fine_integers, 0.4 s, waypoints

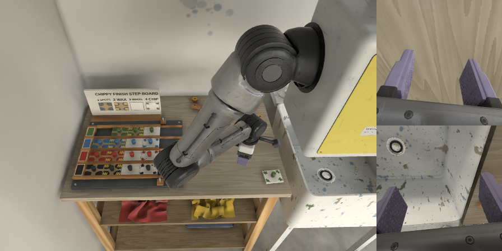R 222 -185 1028, -2 13 -99, -24 96 13, 94. L 215 158 884, 0 0 -100, -93 36 0, 60. Base. Camera -408 394 1743, 67 -2 -74, -2 -100 0
22157,-18489,102762,-3868,31096,2131,9400,21534,15824,88419,-17775,25877,33,6032,0,0,0

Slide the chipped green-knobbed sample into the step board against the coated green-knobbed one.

22149,-18498,102776,-3867,31093,2139,9400,15192,4388,88097,-18087,25705,-76,6032,-3,-16,2
